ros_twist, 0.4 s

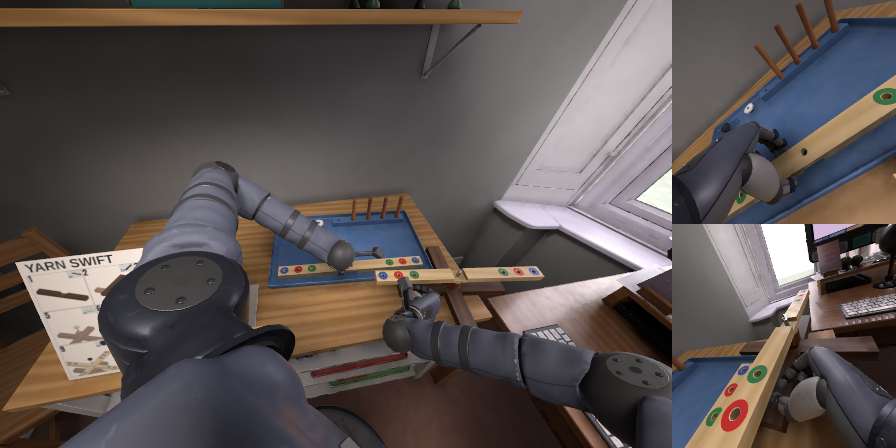R 522 147 34, 55 58 -60, 74 -68 1, 1, tips 19 34 124, 17 56 124, 6 44 73, -10 41 65, -21 39 58. L 421 365 21, 0 0 -100, -63 -78 0, 30, tips 15 -25 124, 24 -70 125, 7 -70 125, -10 -40 63, -21 -40 56. Base. Head 46 44. Camera 104 58 638, 50 52 -69, 72 -69 0

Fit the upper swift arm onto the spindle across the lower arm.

right_twist: {linear: {x: 0.000, y: 0.000, z: 0.000}, angular: {x: 0.00, y: 0.00, z: 0.00}}
right_gripper: {position: 0.006}
right_thumb: {thumb_x: 0.000, thumb_y: 0.000, thumb_z: 0.000}
right_index: {index_x: 0.000, index_y: 0.000, index_z: 0.000}
right_middle: {middle_x: 0.000, middle_y: 0.000, middle_z: 0.000}
right_ring: {ring_x: 0.000, ring_y: 0.000, ring_z: 0.000}
right_little: {little_x: 0.000, little_y: 0.000, little_z: 0.000}
left_twist: {linear: {x: 0.000, y: -0.001, z: 0.038}, angular: {x: 0.00, y: 0.00, z: 0.00}}
left_gripper: {position: 0.015}
left_thumb: {thumb_x: 0.000, thumb_y: 0.000, thumb_z: 0.000}
left_index: {index_x: 0.000, index_y: 0.000, index_z: 0.000}
left_middle: {middle_x: 0.000, middle_y: 0.003, middle_z: 0.000}
left_ring: {ring_x: 0.000, ring_y: -0.001, ring_z: -0.007}
left_little: {little_x: -0.002, little_y: -0.001, little_z: -0.005}
cmd_vel: {linear: {x: 0.000, y: 0.000}, angular: {z: 0.000}}
head: {pan: 0.00, tilt: 0.00}
